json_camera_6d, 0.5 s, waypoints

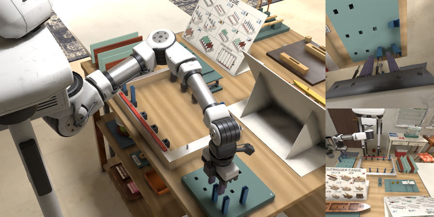R 160 229 1099, 0 75 66, 50 57 -65, 36. Base. Camera 992, 0 -76 -65
{"arm": {"position": [0.160, 0.229, 1.099], "rotation": [0.869, -0.323, 0.375, 0.495, 0.571, -0.655], "gripper": 0.036}, "base": [0.000, 0.000, 0.000]}

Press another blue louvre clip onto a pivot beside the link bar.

{"arm": {"position": [0.160, 0.248, 1.117], "rotation": [0.876, -0.317, 0.364, 0.483, 0.575, -0.660], "gripper": 0.036}, "base": [0.001, 0.001, 0.000]}
